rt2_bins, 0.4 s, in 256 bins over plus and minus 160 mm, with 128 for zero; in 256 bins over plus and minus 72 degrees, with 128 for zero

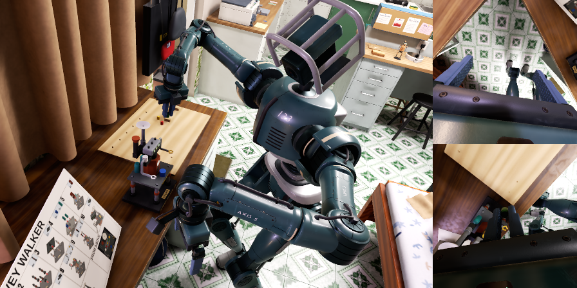R 392 -251 280, 4 -16 -99, -98 -21 -1, 14. L 496 310 292, 0 0 -100, 0 -100 0, 110. Base. Camera 672 685 930, -37 -69 -62, -92 37 15

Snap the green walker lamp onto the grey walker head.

0 166 183 159 128 128 128 254 128 128 128 128 128 128 0 128 128 128
